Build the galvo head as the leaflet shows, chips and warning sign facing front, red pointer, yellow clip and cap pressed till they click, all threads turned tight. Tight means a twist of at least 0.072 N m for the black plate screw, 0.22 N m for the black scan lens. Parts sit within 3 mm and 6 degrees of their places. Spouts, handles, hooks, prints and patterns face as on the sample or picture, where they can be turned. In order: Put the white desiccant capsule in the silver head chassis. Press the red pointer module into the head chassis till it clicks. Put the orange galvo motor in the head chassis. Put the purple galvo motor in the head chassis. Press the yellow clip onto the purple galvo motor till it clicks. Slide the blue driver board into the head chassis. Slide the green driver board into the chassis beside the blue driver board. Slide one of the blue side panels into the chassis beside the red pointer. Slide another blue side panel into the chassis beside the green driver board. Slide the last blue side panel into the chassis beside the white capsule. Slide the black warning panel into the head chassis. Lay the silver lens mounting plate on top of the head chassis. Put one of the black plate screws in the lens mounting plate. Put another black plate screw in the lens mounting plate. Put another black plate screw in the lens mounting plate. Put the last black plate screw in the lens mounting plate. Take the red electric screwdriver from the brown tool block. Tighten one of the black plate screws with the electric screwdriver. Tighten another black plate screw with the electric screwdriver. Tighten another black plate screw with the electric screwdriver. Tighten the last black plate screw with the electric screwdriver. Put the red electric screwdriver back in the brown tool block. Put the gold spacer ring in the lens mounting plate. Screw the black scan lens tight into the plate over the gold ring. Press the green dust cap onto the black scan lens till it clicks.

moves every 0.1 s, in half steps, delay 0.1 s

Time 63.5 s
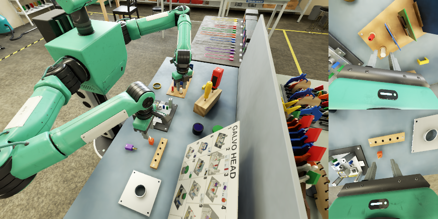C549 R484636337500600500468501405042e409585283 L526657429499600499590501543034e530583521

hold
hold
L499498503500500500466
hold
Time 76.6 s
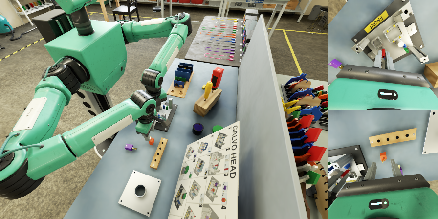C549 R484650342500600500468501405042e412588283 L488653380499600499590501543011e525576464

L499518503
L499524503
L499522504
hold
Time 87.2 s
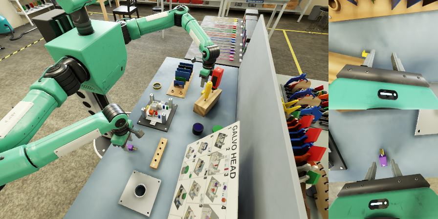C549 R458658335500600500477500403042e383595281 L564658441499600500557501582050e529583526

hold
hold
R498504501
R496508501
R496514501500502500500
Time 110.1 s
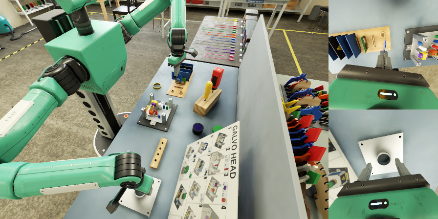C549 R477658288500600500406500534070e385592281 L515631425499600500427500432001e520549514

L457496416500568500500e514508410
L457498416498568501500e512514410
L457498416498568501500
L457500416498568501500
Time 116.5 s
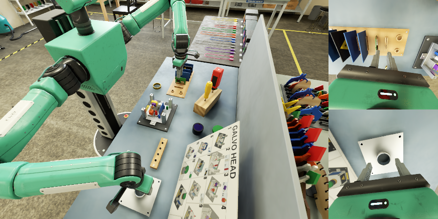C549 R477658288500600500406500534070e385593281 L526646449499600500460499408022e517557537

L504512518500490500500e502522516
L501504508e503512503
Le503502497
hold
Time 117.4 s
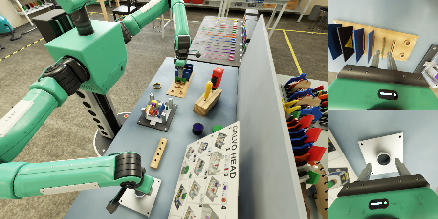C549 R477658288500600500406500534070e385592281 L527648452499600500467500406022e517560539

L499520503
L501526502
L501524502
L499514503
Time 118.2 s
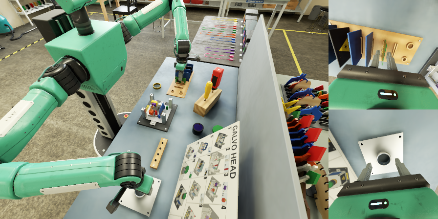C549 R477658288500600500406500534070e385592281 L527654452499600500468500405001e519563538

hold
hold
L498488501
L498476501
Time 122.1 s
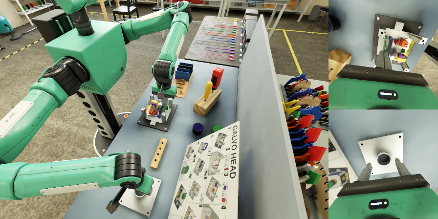C549 R477658288500600500406500534070e385593281 L500644383498600500406498533001e524566471

L499510503
L499510503
Le497498492
hold
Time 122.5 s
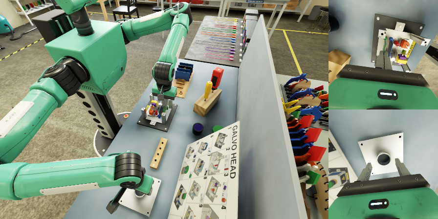C549 R477658288500600500406500534070e385593281 L500646383498600500406498533001e524566471

hold
hold
L499504503
L499510503
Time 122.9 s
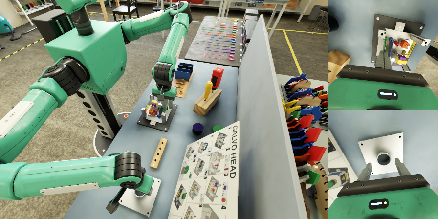C549 R477658288500600500406500534070e385593281 L500647383498600500406499533001e524566471

L499516503
L499518503
L499516503
L499510503
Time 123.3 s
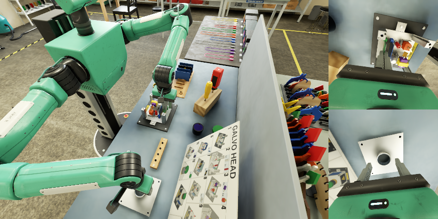C549 R477658288500600500406500534070e385593281 L500651383498600500406498533001e525568470

hold
hold
L499502503500500500510
L499502503500500500508
hold
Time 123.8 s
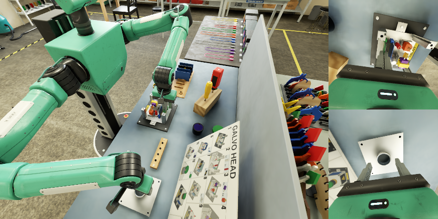C549 R477658288500600500406500534070e385593281 L500651383499600501406498533010e525568470

hold
L499490504
L499482503
L499468503
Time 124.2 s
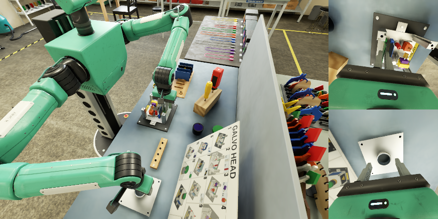C549 R477658288500600500406500534070e385593281 L500650383499600500406498533008e525568470

L499452503
L502452512500506500500
L507466525500514500500
L514482546500524500500
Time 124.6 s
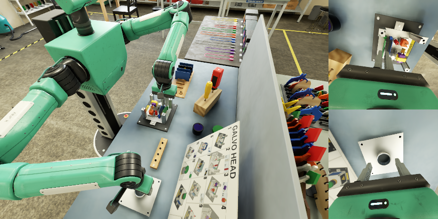C549 R477658288500600500406500534070e385593281 L501641385499600500407499538008e524564474

L525494570500536500500
L531500587500548500500
L533500597500554500500e515510595
L534498600500556500512
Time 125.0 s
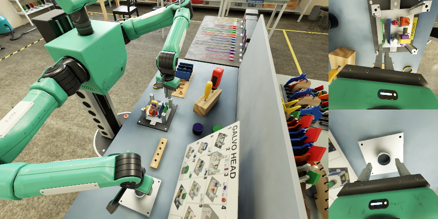C549 R477658288500600500406500534070e385592281 L508641403499600500425499566008e528565493

L536498604500558500500
L536500604502558499500
L537500602502556499500
L536500600503556501500e485520601
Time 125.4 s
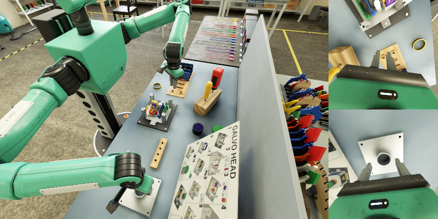C549 R477658288500600500406500534070e385592281 L515640422500600500456500590020e528570517

L537500602501558502500e477518602
L537500602500558500500
L535500602500558500500
L533504597502554499500
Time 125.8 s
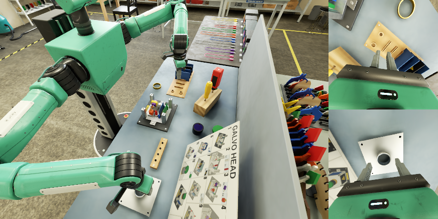C549 R477658288500600500406500534070e385592281 L524641444499600500497500600020e522575540

L531510585502548499500
L523514564502536499500e473518554
L515516541500524500500e482510532
L508512523500514500500
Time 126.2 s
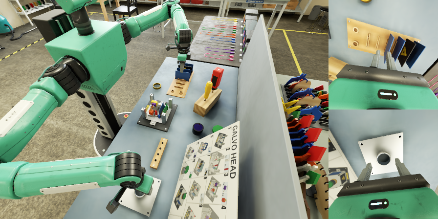C549 R477658288500600500406500534070e385593281 L530643460499600500529500596020e515579553

hold
L499500503
hold
hold
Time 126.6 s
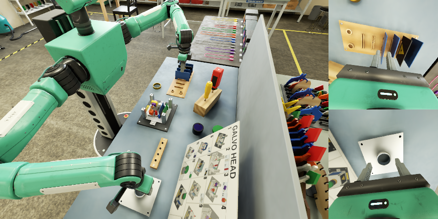C549 R477658288500600500406500534070e385593281 L531645462499600500533500594020e515579554

hold
L499504503
L499512503
L499522503
L499528503499500498500
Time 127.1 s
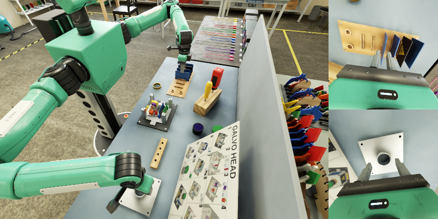C549 R477658288500600500406500534070e385593281 L531648462499600500533500595020e515581554

L498526501
L498516501
L499506503
hold
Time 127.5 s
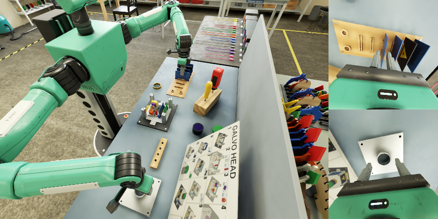C549 R477658288500600500406500534070e385593281 L531652462500600500533500595020e515582554

hold
L498498501498500501480
hold
L499500503500500500500
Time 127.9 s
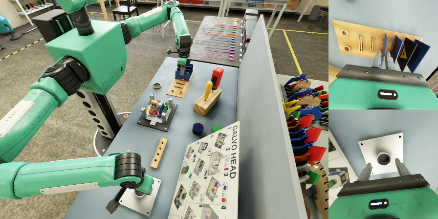C549 R477658288500600500406500534070e385593281 L531651462500600499533501594002e515583554

hold
L499498503
L499490503
L499478503
L498458501
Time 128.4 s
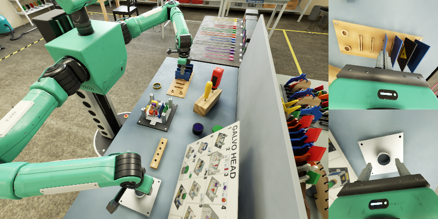C549 R477658288500600500406500534070e385593281 L531650462500600499533501594002e515582554

L497440499
L492432490e500468489
L485436476e507464478
L475452456e519468457
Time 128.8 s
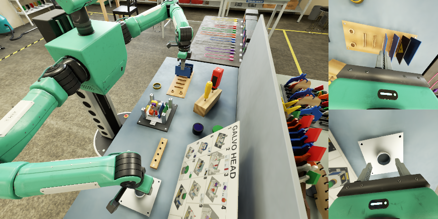C549 R477658288500600500406500534070e385593281 L530638461500600499533501594002e515576553

L467466438e529472439
L461480423e534474424
L455486412e536474411
L452490409e533478403
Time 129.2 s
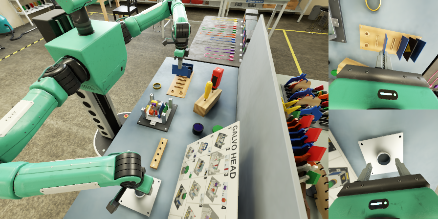C549 R477658288500600500406500534070e385592281 L521631443500600500533500594002e522569537

L453490411e527480403
L451490411e522480401
L453490411e516480398
L453490411
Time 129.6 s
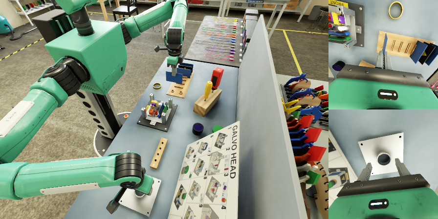C549 R477658288500600500406500534070e385593281 L511629423500600500533500594002e527564515

L453490411
L454490413
L454488413e493486398
L453488411e486484397
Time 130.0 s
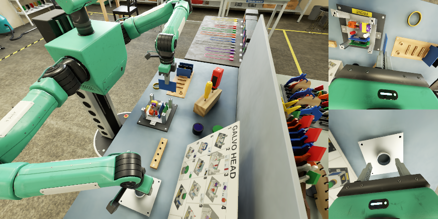C549 R477658288500600500406500534070e385593281 L502628405499600500533500594002e527561492

L453490411
L453490411
L455492416
L460500425
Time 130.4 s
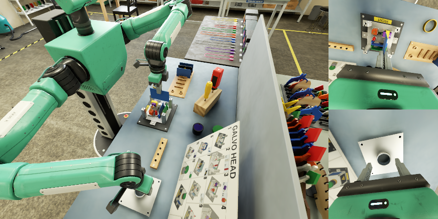C549 R477658288500600500406500534070e385593281 L491626385499600500533500594002e522560471

L468508441e477506432
L478510461e483504453
L488508479
L495504493
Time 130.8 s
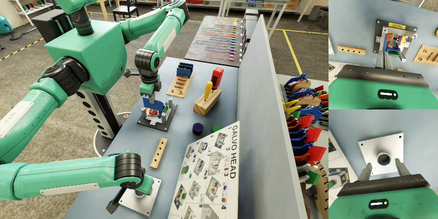C549 R477658288500600500406500534070e385592281 L485628373499600500533500594002e518561460

hold
hold
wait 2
L497502503
L498506505
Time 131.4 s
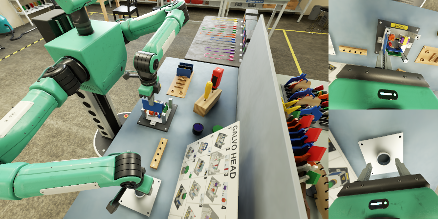C549 R477658288500600500406500534070e385592281 L485629373499600500533501594002e518561460

L499506504
L499504504
L499506503
L499508503
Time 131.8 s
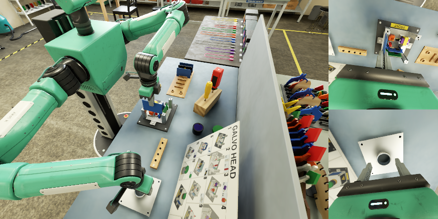C549 R477658288500600500406500534070e385592281 L485630373499600500533501594002e519562460

L499510503
L499510503
hold
hold
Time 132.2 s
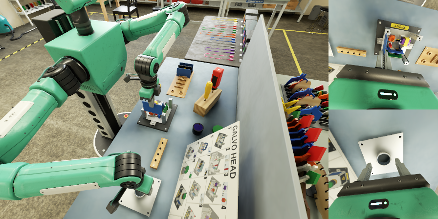C549 R477658288500600500406500534070e385592281 L485632373499600500533501594002e519563460

hold
L497504503
L499514503
L499526503
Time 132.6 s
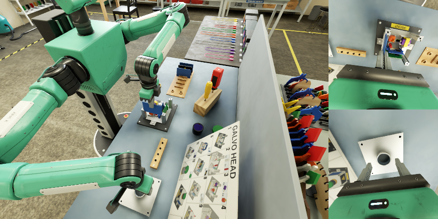C549 R477658288500600500406500534070e385592281 L485634373499600500533501594002e519564459

L499534503
L499538503
L499538503
L499536503
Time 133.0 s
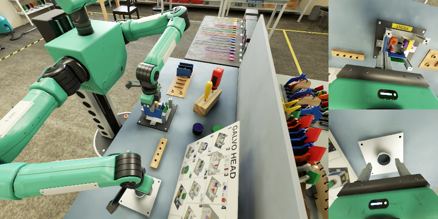C549 R477658288500600500406500534070e385592281 L485643373499600500533501594002e520568458

L499532504
L499524504
L499514503
hold
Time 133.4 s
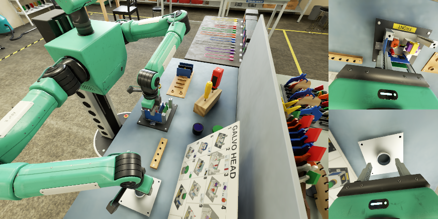C549 R477658288500600500406500534070e385592281 L485648373499600500533501594002e521571457

hold
hold
L499502503500500500510
hold
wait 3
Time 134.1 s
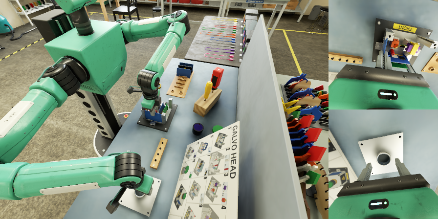C549 R477658288500600500406500534070e385592281 L485648373499600500533501594011e521571457

L499500503
L499492503
L499482503
L499472503e494480500
